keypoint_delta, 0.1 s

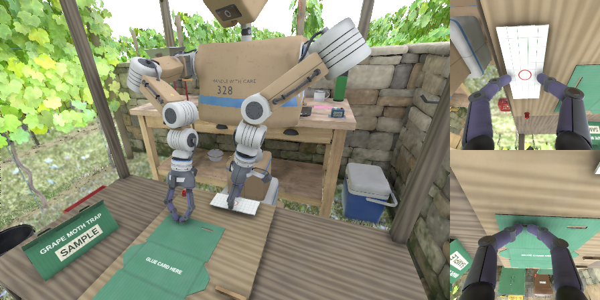R -167 441 473, -14 94 -32, 92 0 -39, 5, tips 0 -11 146, 0 10 146. L 2 429 524, -22 97 9, -38 0 -92, 43, tips 0 28 146, 0 -31 147. Base. Camera 469, -3 43 90, 100 6 0

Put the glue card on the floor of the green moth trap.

R515501520497501501505501498t500500500i500501501 L507481472505501513494501486t500492498i500513497 B500500500
